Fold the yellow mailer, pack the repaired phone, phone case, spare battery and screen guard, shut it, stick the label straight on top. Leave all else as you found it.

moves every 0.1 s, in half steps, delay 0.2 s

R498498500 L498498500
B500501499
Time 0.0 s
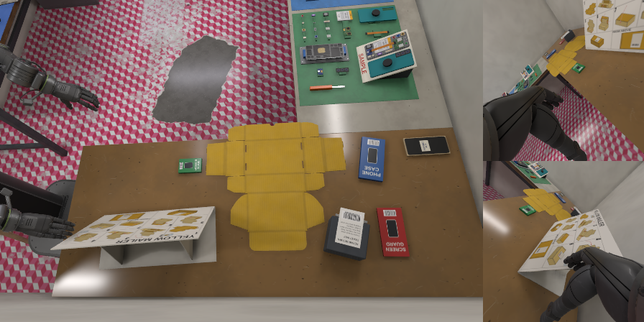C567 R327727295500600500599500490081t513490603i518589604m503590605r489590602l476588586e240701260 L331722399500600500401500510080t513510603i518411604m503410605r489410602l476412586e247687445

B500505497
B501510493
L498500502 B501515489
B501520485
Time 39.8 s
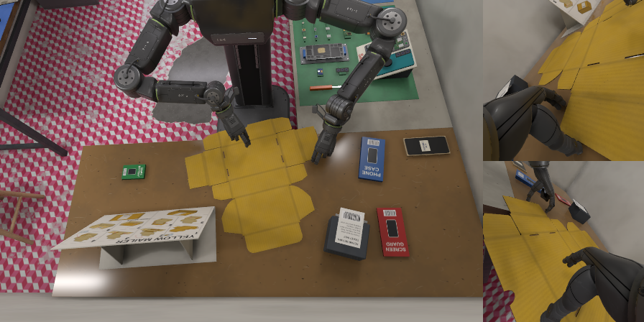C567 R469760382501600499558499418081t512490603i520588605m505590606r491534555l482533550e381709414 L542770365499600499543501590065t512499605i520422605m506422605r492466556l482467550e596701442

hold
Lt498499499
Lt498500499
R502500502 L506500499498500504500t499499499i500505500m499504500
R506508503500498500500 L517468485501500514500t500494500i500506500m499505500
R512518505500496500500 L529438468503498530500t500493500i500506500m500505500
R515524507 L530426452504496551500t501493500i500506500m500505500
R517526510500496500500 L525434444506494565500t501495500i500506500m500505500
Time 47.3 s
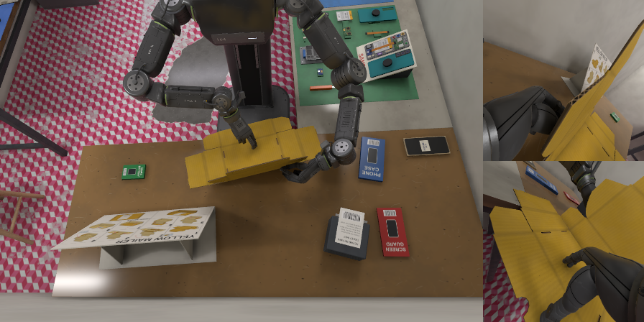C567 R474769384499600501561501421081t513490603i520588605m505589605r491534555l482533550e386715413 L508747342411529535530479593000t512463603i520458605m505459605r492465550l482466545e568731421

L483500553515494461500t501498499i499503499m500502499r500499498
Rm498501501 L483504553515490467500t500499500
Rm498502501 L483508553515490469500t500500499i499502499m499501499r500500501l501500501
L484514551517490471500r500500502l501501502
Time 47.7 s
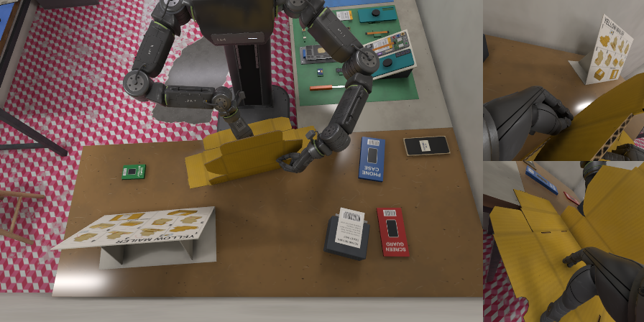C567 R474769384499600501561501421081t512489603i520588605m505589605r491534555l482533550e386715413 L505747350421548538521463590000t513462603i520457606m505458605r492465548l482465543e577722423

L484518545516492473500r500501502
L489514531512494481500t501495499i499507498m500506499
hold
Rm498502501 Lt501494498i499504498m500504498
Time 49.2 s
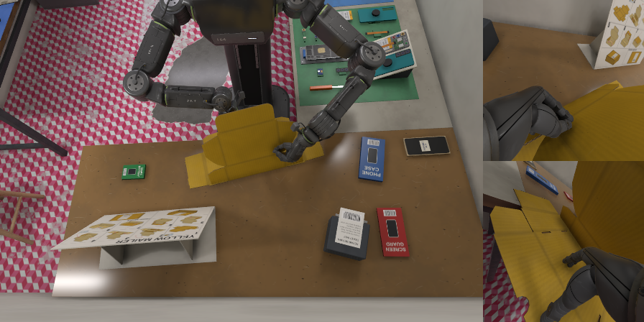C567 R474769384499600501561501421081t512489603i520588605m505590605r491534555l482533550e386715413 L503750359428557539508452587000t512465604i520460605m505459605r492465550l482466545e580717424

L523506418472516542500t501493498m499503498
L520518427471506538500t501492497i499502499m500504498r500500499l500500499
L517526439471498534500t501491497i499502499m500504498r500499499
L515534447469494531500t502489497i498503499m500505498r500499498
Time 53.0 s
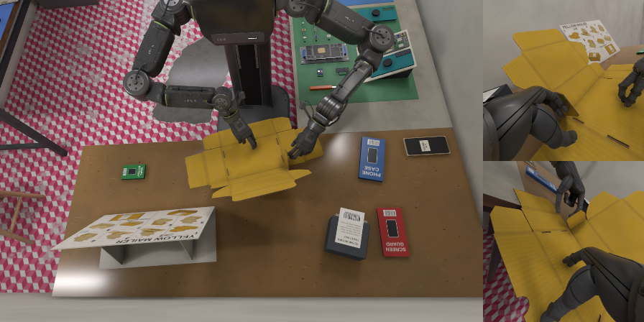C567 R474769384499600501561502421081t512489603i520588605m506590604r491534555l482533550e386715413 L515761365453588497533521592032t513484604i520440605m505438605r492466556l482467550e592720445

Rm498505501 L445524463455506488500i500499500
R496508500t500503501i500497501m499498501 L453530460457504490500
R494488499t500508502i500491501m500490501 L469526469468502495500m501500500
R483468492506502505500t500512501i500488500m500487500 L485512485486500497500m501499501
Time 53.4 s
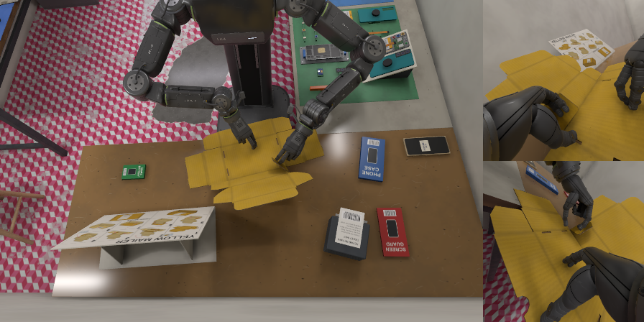C567 R474769384499600501561502421081t512489603i520588605m505590605r491534555l482533550e386715413 L506763359459588478540539583032t513484604i520439605m505439605r492466556l482467550e587727441

R444458469510506505500t500512500m500487500e469456505 L507486511510498499500
R405460444511512507500t500510499i500496498m500489500e448448518 L525462532532496499500
R372468423513518507500t500510499i500494499m500488500 L545452542546494498500
R359474411515520509500t500512500i500489500m500488500 L560454543550494498500t500503500i500496500m500496500
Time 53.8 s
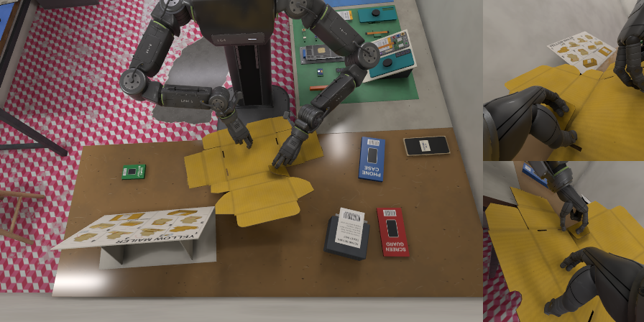C567 R470765381497600505560506420060t513503605i520575606m505577605r491534555l482533550e384712413 L504764356460588473540543580032t513484604i520439605m506438605r492466556l482467550e583733440

R355476407515520509500t500508500i500488500m500489500 L589464542537494495500t500509501i500490501m500491500
R356478405515520509500i500495500m500495500 L615472538521496488500t500514501i500485501m500486500
R366482398515522509500t500503500i500496500m500497500 L636486526510498473500t500514500i500486500m500487499
R383492387515522509500t500503500 L642502510508500457500
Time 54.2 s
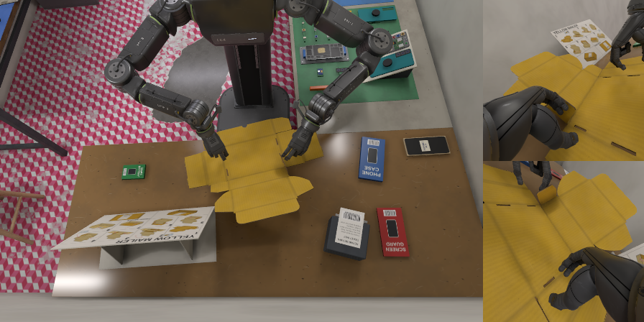C567 R447761366493599514550515415036t513514604i520564605m505563605r491534555l482533550e374705417 L515758364462592493538522590044t512489605i520432606m506432606r492466556l482467550e590721442

R423512369515522509500t501500500i500499500e566498452 L629534493507500446500m500496500
R462528358513520509500t500505499i500497499m500496499r500500499l500500499e608504431 L606558481505500442500
R491526393509514507500t500501500i500499500m500499500r500500501l501500500e602508441 L570554484504500456500
R501516442t500505500i500497500m500498500r500500499l501500499 L537532491
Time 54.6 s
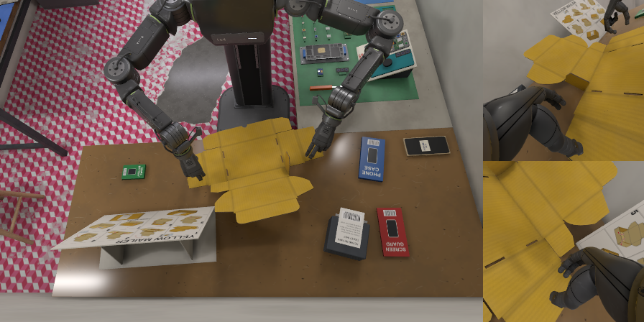C567 R429761344491596526537527411031t513517604i520561605m505560605r491534555l482533550e380703413 L540761365488599497541508591067t512500604i520421605m506421605r492466556l482467550e597710449

Rt500500501i500501501m500502501r500500501l500500501
R500500500i500501500
hold
Rt500499500
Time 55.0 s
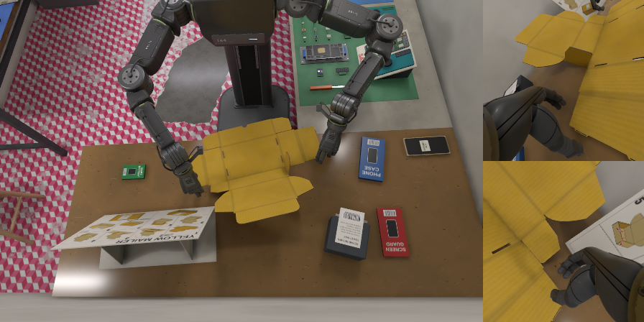C567 R429763336490595528534530411028t513519604i520560606m505560605r492534555l482533550e388703409 L545765364499600498542502591067t512501604i520421605m506421605r492466556l482467550e596711448

Rl501500500
hold
hold
R497498506 L498496504
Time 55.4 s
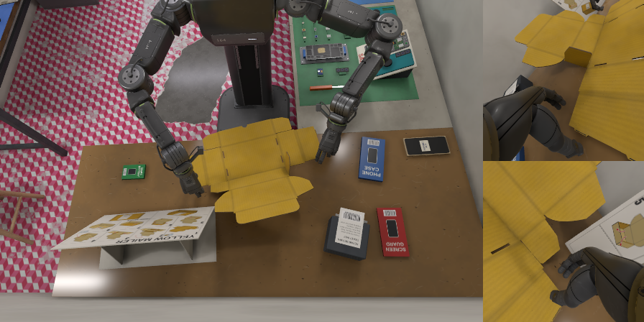C567 R429763336490596528534530411030t513518605i520561605m505561605r492534556l482533551e388703409 L545766364499600498542502591067t512501604i520421605m506421605r492466556l482467550e596711448

hold
hold
hold
R496514504 L496514498
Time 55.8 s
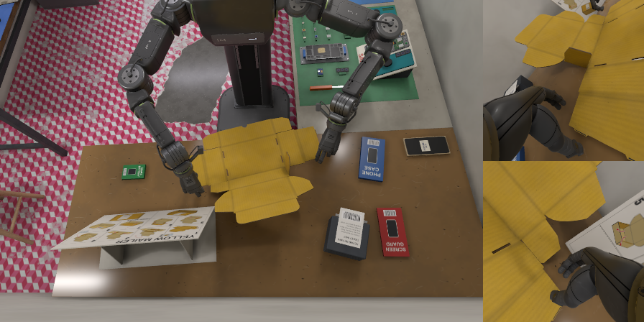C567 R429763336490596528534529411030t513518605i520561605m505561605r492534556l482533551e388703409 L545765364499600498542502591067t512501604i520421605m506421605r492466556l482467550e596711448

R494528503500502500500 L494528495500502500500
R494534505 L494534495
R495530508 L494528501
R495518516 L487516509
R492508523 L479508514
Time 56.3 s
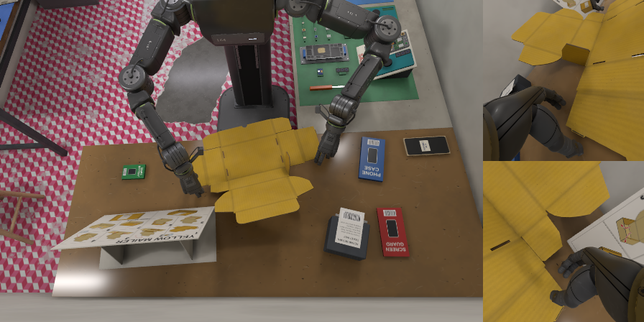C567 R429767337490596528533530410030t513518605i520561605m505561605r492534556l482533551e388705409 L544769363499600498542502591067t512501604i520421605m506421605r492466556l482467550e595713447

R479504528500504500500 L469508513500502500500
R467504531500506500500 L461506509500506500500t504500501
R455504532500508500500 L455506504500508500500t505499501
R451504534500508500500 L454506502500508500500t506497501
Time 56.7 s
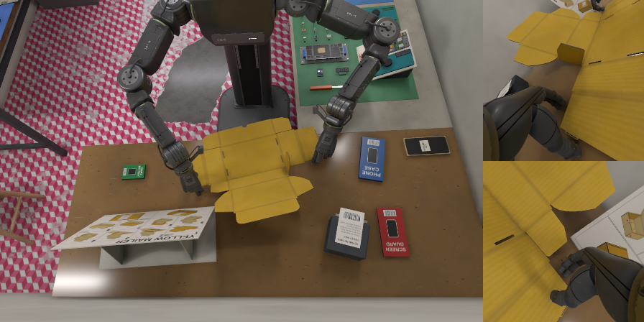C567 R428768339490596527533529410030t513518605i520561605m505561605r492534556l482533551e385706411 L542770364500600498543502590068t509502604i520421605m505421605r492466556l482467550e595714446

R449504534502508500500 L452506500500508500500
R449504534502508500500i500500501 L454506500500510502500t506495501
R451504536502508500500 L454506500502510502500t505494501
R451504536502508500500e461492529 L454506500502510500500t505493501
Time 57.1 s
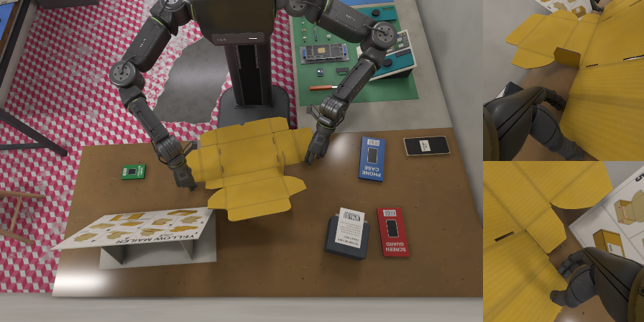C567 R421768344491596527529528408030t513518605i520560605m505561605r492534556l482533551e377706415 L535770364500600498547502588070t511504604i520421605m505422605r492466556l482467550e593717444

R451504536502508500500 L452506500500508500500t505492501m501498500
R449504536502510500500i500501500 L454506500500508500500t505492501
R449504536502510500500 L454506502500508500500
R451504536502510500500i500502500 L454506502500508502500t505492501
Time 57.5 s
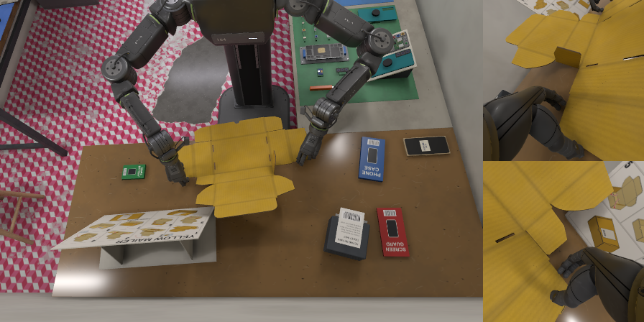C567 R413768349493596527525528407030t513518605i520560606m505561605r492534556l482533551e370705421 L528770364500600498551502586068t512503604i520421605m505422605r492466556l482467550e590720440

R451504536502508500500 L454506502500508502500t505492501m500499501
R451504536502508500500 L452506500500508502500t505492501
R451504536502508500500 L454506500500508500500t505491501
R453504536502508500500 L454506500500508500500
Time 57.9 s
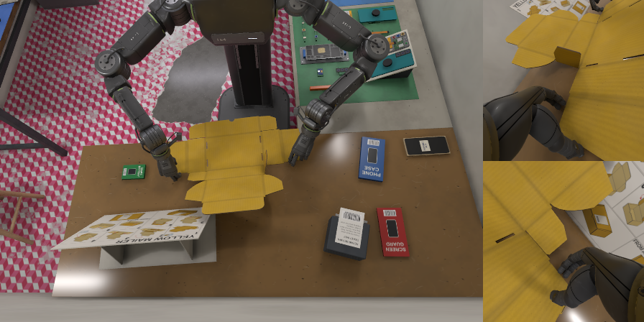C567 R406768354495596528520528406030t513518605i520561605m505561605r492534556l482533551e364704427 L521770364499600499555502583069t512502604i520421605m505421605r492466556l482467550e587722437

R453504536502510500500 L454508500500508500500e478512476
R455504534 L456508500500508502500
R466504527502506502500 L468508501t503493500
Lm501498500
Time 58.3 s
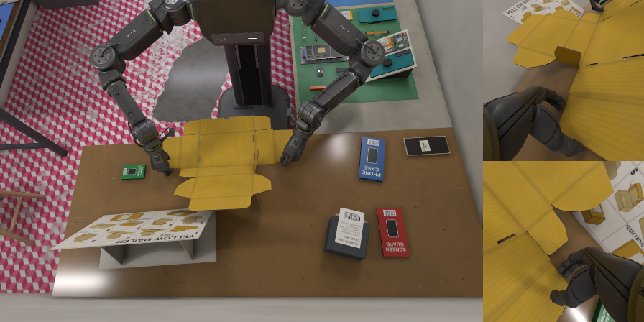C567 R398768360496596528515528405030t513518605i520561605m505561605r492534556l482533551e359703433 L514770363499600499559501581066t514500604i520421605m505421605r492466556l482467550e583725433

R491504507 Lt503493501
hold
hold
Lt502495501
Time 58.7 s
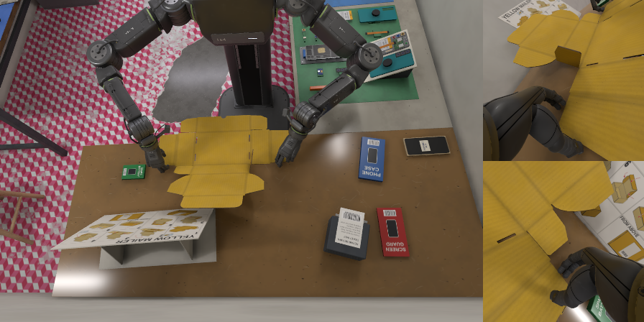C567 R394768363496596528513528405030t513518605i520561605m505561605r492534556l482533551e356703436 L511770363499600499561502579066t513499604i520421605m505421605r492466556l482467550e582725431

L498508502
R496500500500500496500t500499500i499502501m500501500 L494500505498502500500t500496500i500503500m500503500
R491484489500498480500 L479466514496510500500t499497500m500502500
R486468479497496462500 L453436528494522499500t500493500i500504500m500504500r500500498l500500498
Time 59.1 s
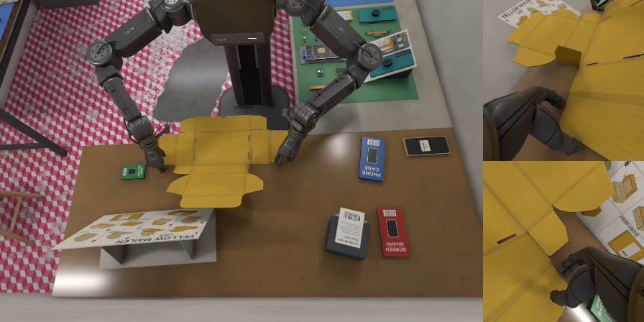C567 R394768363496596528513528405030t513518605i520561605m505561605r492534556l482533551e356703436 L510770363499600499561501579065t514498605i520421605m506420605r492466556l482467550e582725431

R484468473495496443500i500502500 L417426551492536497500t500492500i500505501m500505500
R486480471490494431500i501500499 L385442572490546495500t499502500i500501500m500502500r500500501l501500500
R486496471488494425500 L366460585491552493500i500499500r500500501l500500501
R487504469489494423500 L357472580491556493500l500500501
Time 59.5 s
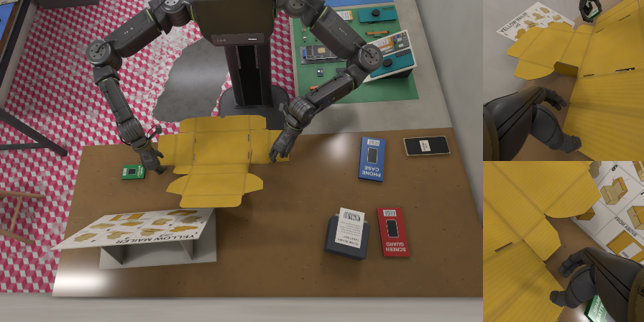C567 R393765360512595528519526405032t513517605i519562606m505562605r492534556l482533551e355704438 L504763366500600497569502573055t513492605i520425605m506424605r492466554l482467549e581724428

R487508469489496423500 L353490548491558493500
R490510471488496429500 L355512507490558495500
R494506481490498449500 L374546467492550495500
L402572445492538497500
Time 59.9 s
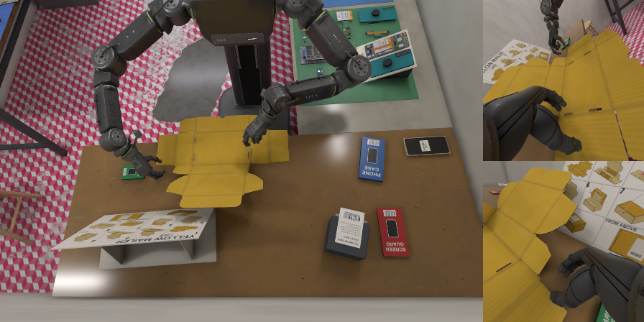C567 R392765354554580525531508405032t513517605i520562605m505562605r492534556l482533551e359715437 L478758378503599490589502545059t512497605i520425605m506424605r492466555l482467550e565728416

L442574455494522497500
R504498504 L474562474496510500500
L495538492
hold
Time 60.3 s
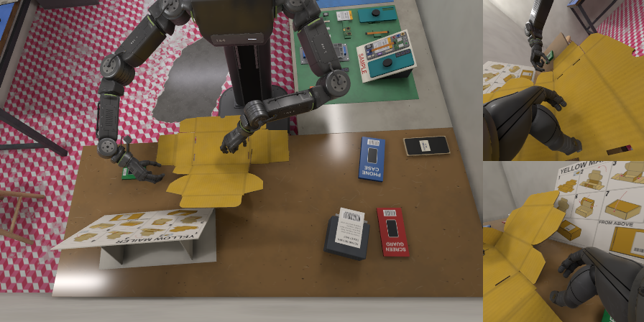C567 R391765352567571523532500405032t513517605i520562605m505562605r492534556l482533551e361718435 L463766371503599487597501526060t512497605i520425605m506424605r492466555l482467550e553731411

L504518498500500500500
Lt501500500
hold
Lt501499500i501498500
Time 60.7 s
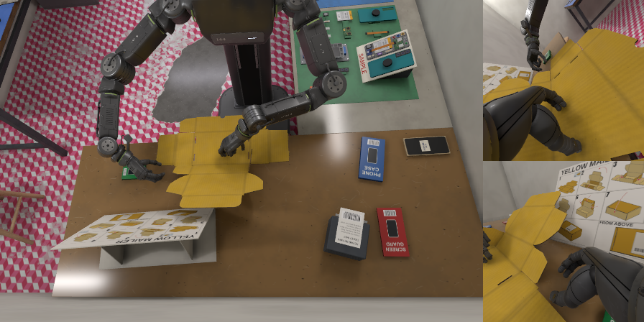C567 R391765353567571523532500405032t513517605i520562605m505562605r492534556l482533551e361718435 L462769370502599485597502524060t512497605i519426605m506424605r492466555l482467550e551732411

Li501497500
R502500498 Lt501499500
R504500496
Re503496492 Li500497500
Lt502498500i500496500
hold
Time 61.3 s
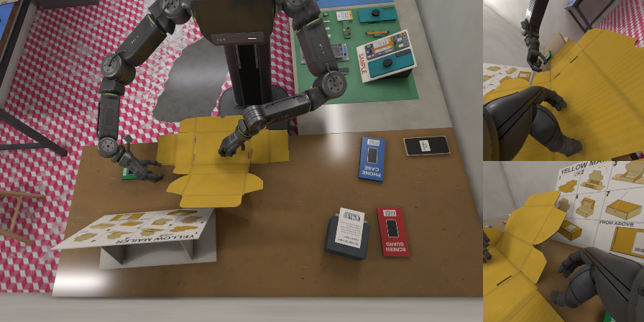C567 R392765352567571523532500405032t513517605i520562605m505562605r492534556l482533551e361718435 L462769370502599486597502524060t512498604i520426605m506424605r492466555l482467550e551732411

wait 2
R502500498 L506518499i501496500
R500500500 L500500500500500500500i501495500
Lt502498501
hold
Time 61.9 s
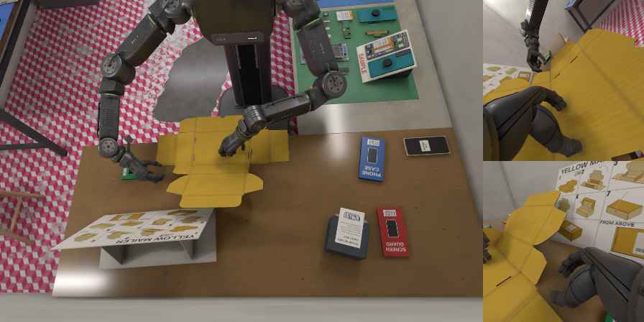C567 R392765352567571523532500405032t513517605i520562605m505562605r492534556l482533551e361718434 L462769370501599486597502523060t512498604i520425605m506424605r492466555l482467550e551732411

Li500499500
Lt501496500i499503500
hold
R504498502
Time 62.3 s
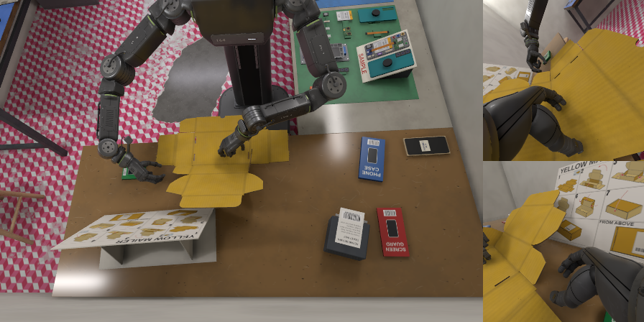C567 R392766351567571523532500405032t513517605i520562605m505562605r492534556l482533551e361718435 L461769370502599486597501523063t513499605i521421605m506424605r492466555l482467550e551732411

Li500501500
Lt500497501
hold
L502498502500500500500
Lt500497500
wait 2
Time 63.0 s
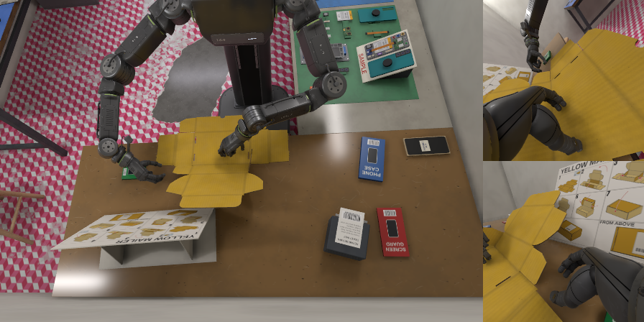C567 R392766352567571523532500405032t513517605i520562605m505562605r492534556l482533551e361717435 L461769370502599486597501523059t513496605i520424605m506424605r492466555l482467550e551732411

Lt500499500
R504498500 L504500500
R510498497500498500500 L508500499t500501500 B500499497
R519498492 L516500497500498500500t499502500 B499498494
R529498484500496500500 L527500494500496500500t499502500 B498497490
R540498479500494500500 L537500493500492500500t499502499 B497497487
R549498472500492500500 L545500492500492500500 B497496484
